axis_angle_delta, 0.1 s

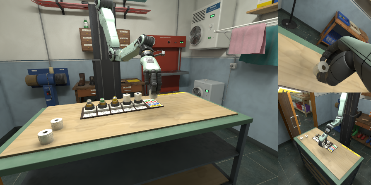R 666 148 138, 0 0 -100, 98 -20 0, 33, tips 20 29 149, 31 80 150, 8 81 150, -13 50 70. Base. Camera 1236 -121 300, -91 31 -27, 32 95 -2

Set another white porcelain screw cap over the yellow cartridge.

position: -2.4 -3.2 0.6; rotation: 0.00 0.00 1.00 8.8; gripper: 1.8; thumb: 0.1 1.8 -0.4; index: -0.1 -0.9 -0.2; middle: 0.0 -0.9 -0.3; ring: 0.0 0.1 -0.2
base: 0.0 0.0 0.0
